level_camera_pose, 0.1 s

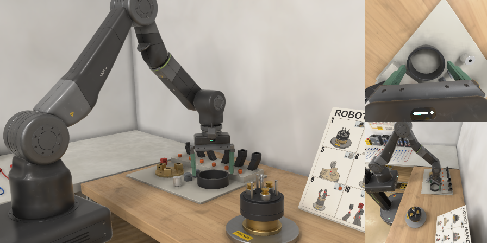R 80 413 1260, 0 100 0, -100 0 -3, 110. Base. Camera 466, -1 19 98, 100 4 0
R520603565500600500400500497110 B500500500

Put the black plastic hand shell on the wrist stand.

R520608565
